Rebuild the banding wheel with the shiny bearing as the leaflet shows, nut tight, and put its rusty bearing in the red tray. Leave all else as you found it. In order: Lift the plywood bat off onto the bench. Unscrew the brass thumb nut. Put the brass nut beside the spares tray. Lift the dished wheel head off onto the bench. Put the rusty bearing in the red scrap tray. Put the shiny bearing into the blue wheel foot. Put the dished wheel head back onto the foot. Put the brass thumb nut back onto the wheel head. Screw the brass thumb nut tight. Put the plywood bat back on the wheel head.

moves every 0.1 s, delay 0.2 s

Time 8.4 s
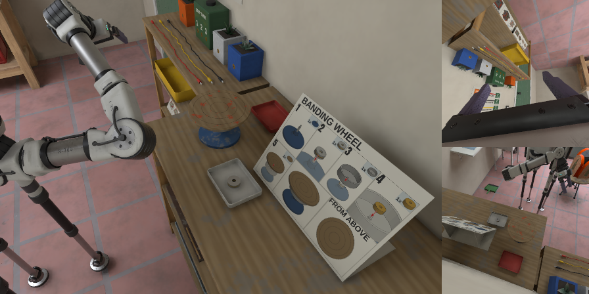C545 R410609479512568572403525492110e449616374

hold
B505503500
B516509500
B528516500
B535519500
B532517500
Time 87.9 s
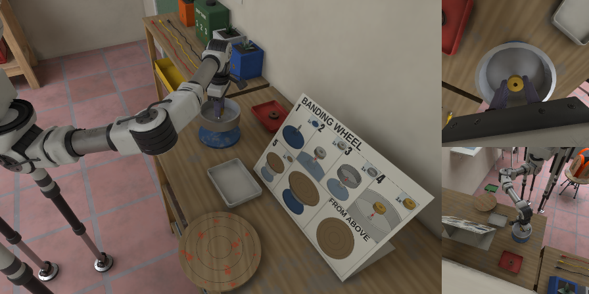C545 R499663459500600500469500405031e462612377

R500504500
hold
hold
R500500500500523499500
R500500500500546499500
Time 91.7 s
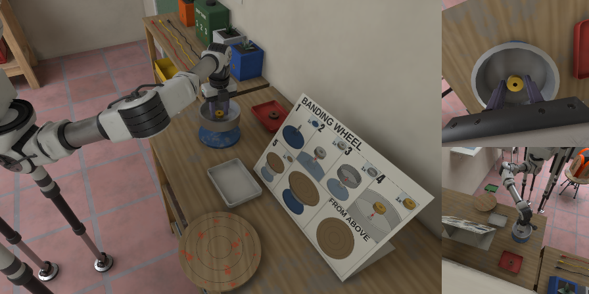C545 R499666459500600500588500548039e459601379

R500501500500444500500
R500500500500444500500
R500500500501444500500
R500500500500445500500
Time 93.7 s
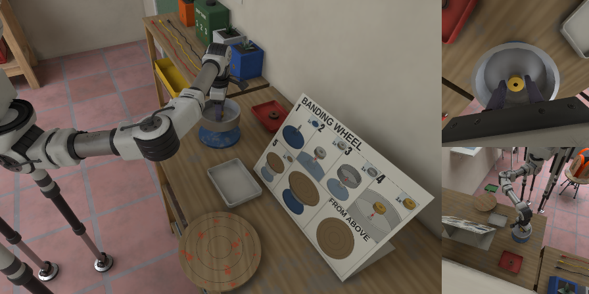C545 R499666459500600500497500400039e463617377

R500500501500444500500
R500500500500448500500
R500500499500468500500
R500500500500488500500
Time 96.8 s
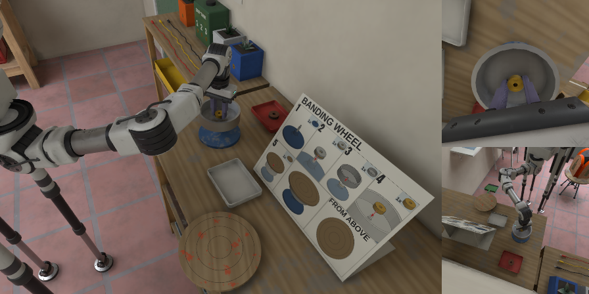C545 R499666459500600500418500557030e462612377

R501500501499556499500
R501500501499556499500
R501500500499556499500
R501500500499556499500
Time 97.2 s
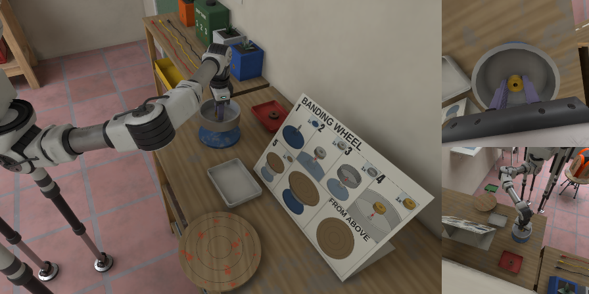C545 R499666459499600501487499599030e461608377

R501500500499556499500
R501500500499556499500
R501500500499556500500
R501500500499556500500
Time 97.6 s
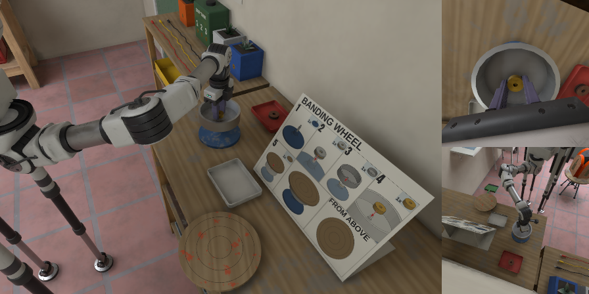C545 R499666459500600501565499576030e460604378

R501500499499556500500
R501500499499552500515
R501500499499533500509
hold
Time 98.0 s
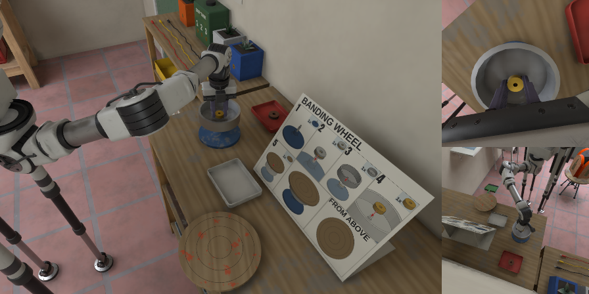C545 R499666460500600501600500504030e458599379

hold
hold
hold
hold
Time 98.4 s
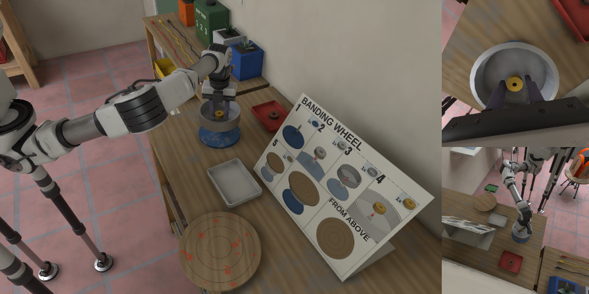C545 R499666459500600500599500485039e458597379

hold
R500500500500477500500
R500500500500454500500
R499501500500445501500
R500500500500444501500
R500500501500444500500
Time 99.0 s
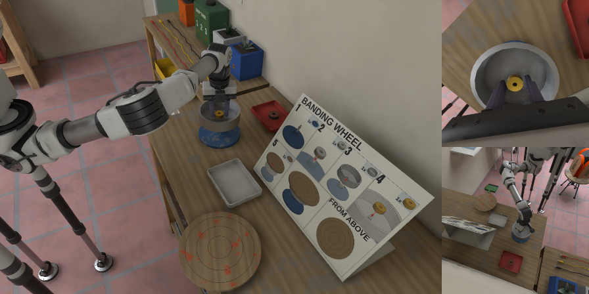C545 R499666459500600500598500518039e458599379

R500500500500444500500
R500501500500444500500
R500500500500444500500
R500500500500444500500
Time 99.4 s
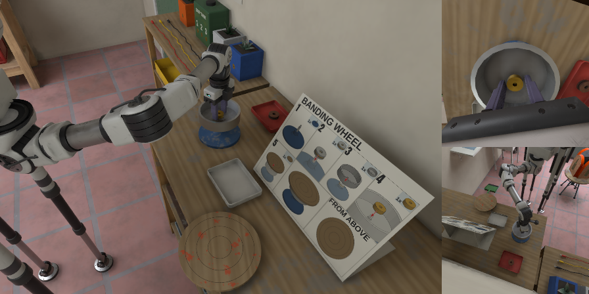C545 R499666459500600500553500585039e460604378

R500500500500444501500
R500500500500444501500
R499500501501444501500
R500500500501444500500
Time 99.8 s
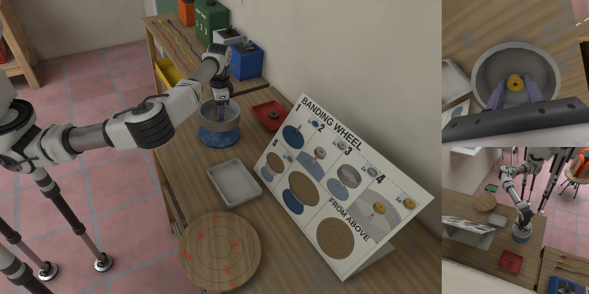C545 R499666459500600500472500596039e461608378

R500500500500444500500
R500500500500445500500
R500500500500445500500
R500501500500444501500
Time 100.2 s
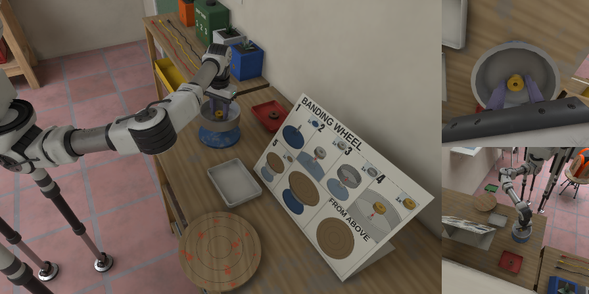C545 R499666459500600500410500543039e462611377

R500500500500444501500
R500500500500444500500
R500500500500444500500
R500500500500444501500
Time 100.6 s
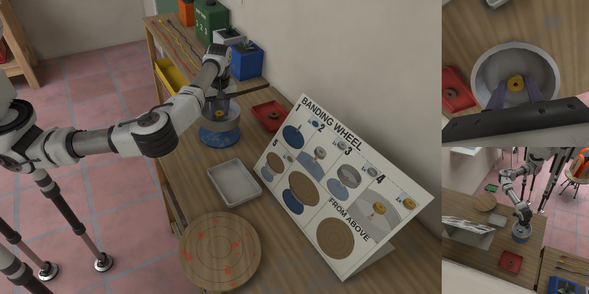C545 R499666459500600500407500463039e463614377

R500500501500444501500
R500500500500444500500
R500500500500444500500
R500500500500444501500
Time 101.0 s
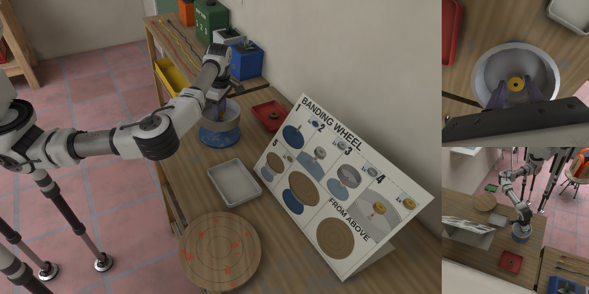C545 R499666459500600500466500406039e463616377

R500500500500444501500
R500500500501444500500
R500500500500448500500
R500500500500467500500
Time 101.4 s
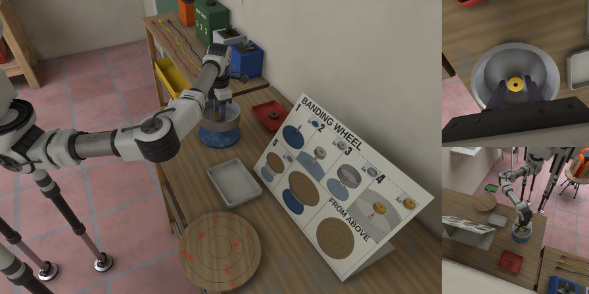C545 R499666459500600500547500412039e463618377

hold
hold
R500500500500500500461
hold
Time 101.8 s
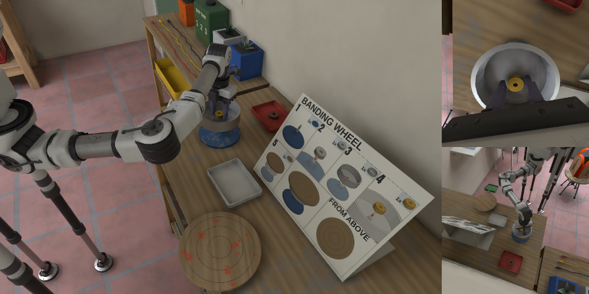C545 R499666459500600500584500445039e463619377

hold
hold
hold
hold
hold
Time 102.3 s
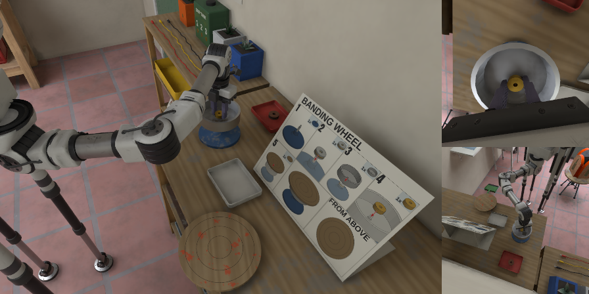C545 R499666459500600500584500445031e463619377

hold
R500500500500524500500
R500500500500547500500
R500500500500555500500
R500500500500555500500e500500500
R500500500499556500500
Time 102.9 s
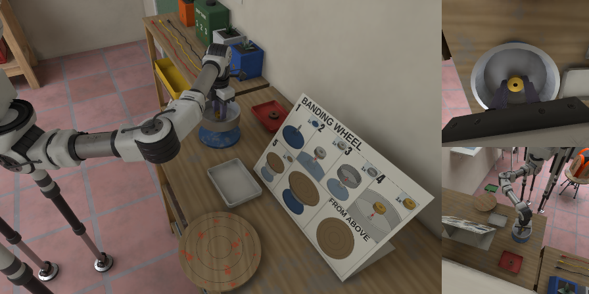C545 R499666459500600500552500415031e463619377

R500500500499556500500
R499500501500556499500
R500500501500556499500
R500500501500556500500
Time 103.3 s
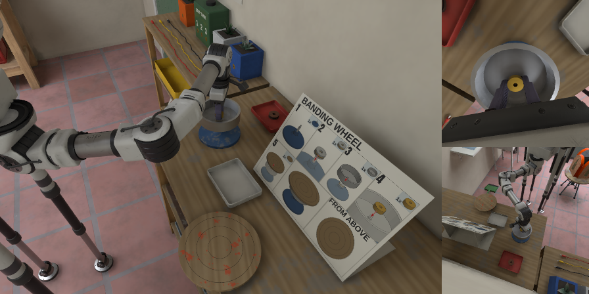C545 R499666459500600500472500404031e463618377

R500500501500556500500
R500500501500556500500
R500500501500556500500
R500500501500556500500
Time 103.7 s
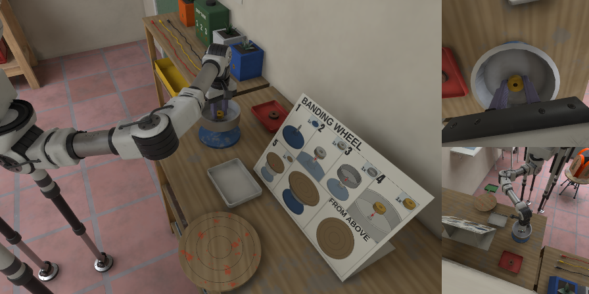C545 R499666459500600500410500457031e463615377

R500500501499556500500
R500500501499556500500
R501500501500556499500
R501500501500556499500
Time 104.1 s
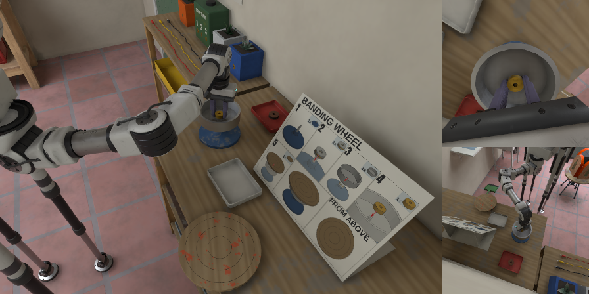C545 R499666459500600500407500538031e462613377

R501500501500556499500
R501500501500556499500
R501500501500556499500
R501500500499556499500
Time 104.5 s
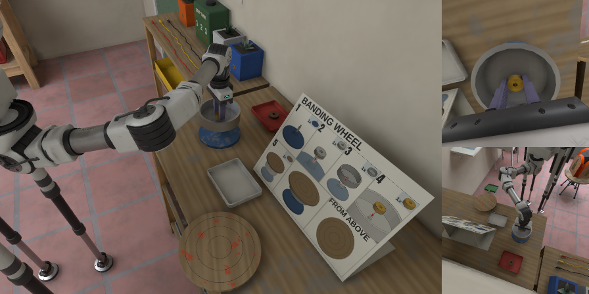C545 R499666459500600500466500594030e461609377

R501500500499556499500
R501500500499556499500e498494502
R501500500499556499500
R501500500499556500500
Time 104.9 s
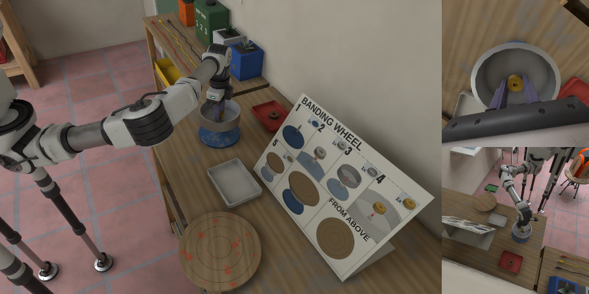C545 R499666459500600500547500588030e460605378

R501500500499556500500
R501500500499556500500
R501500500499553500515
R501500500499533500509
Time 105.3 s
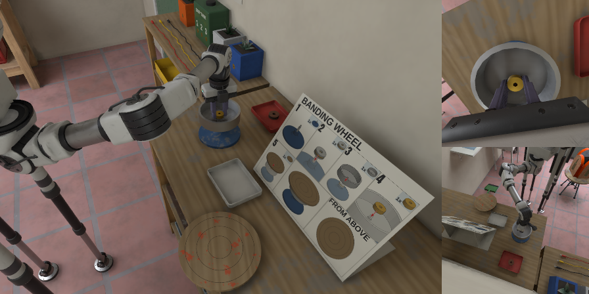C545 R499666459500600500597500524030e459602378

R501500500500512500500
hold
hold
hold
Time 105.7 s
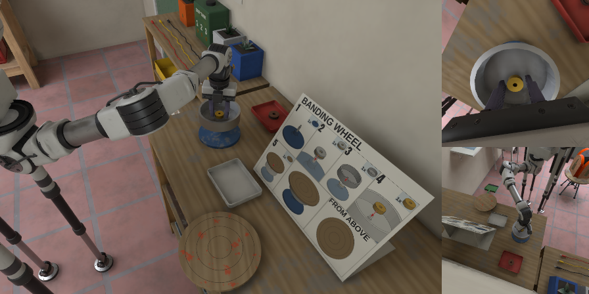C545 R499666459500600500599500484039e458599379

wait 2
R500500500500477500500
R499500500500454500500
R500500500500446500500
R500501500500446500500
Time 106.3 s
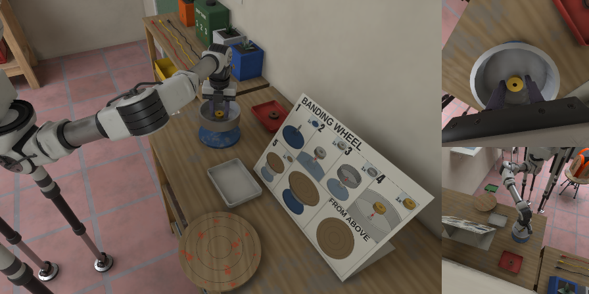C545 R499666459500600500600500497039e458600379

R500500500500445500500
R500500500500445500500
R500500500500445500500
R500500500500445500500
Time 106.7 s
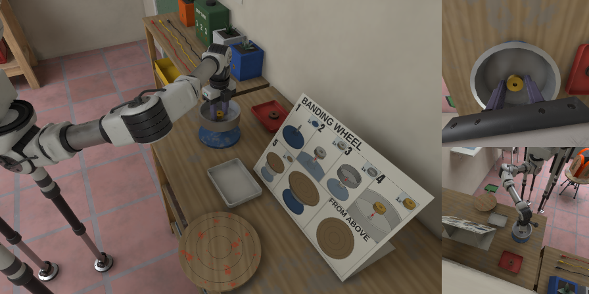C545 R499666459500600500571500571039e460604378

R500500500500445501500
R500500500500445501500
R500501501500445500500
R500500500500446500500
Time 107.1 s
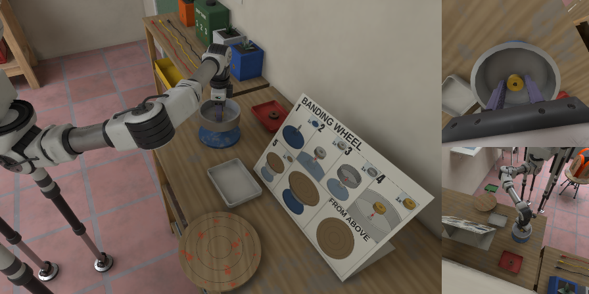C545 R499666459500600500496500600039e461608377

R500500500500446500500
R500500500501445501500
R500500500500445501500
R500500500500449500500
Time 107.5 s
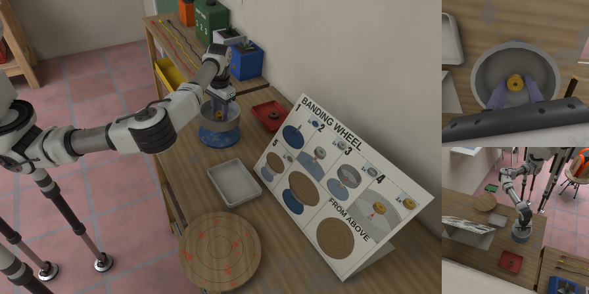C545 R499666459500600500425500566039e462611377

R500500500500468500500
R500500500500488500500
hold
R500500500500500500461
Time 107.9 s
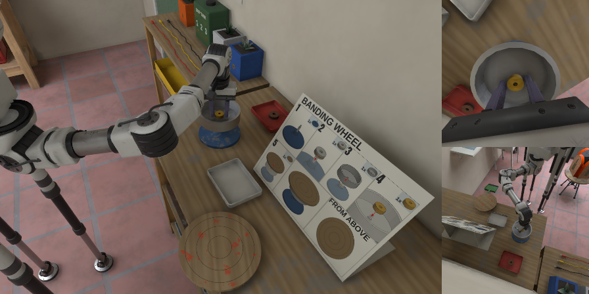C545 R499666459500600500400500503039e462614377

R500500500
hold
hold
hold
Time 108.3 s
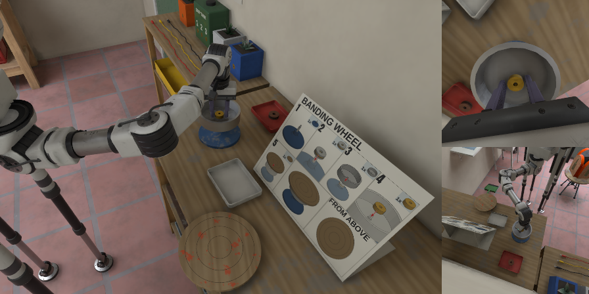C545 R499666459500600500400500501034e462614377

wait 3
R500500500500521500500
R500500500500541500500
R500500500500548499500
R500500500500549499500
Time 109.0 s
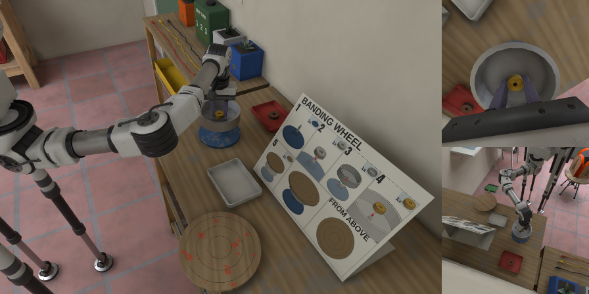C545 R499666459500600500401500513031e462613377

R500500500500549499500
R500500500500549499500
R500500500499549499500
R500500500499549500500
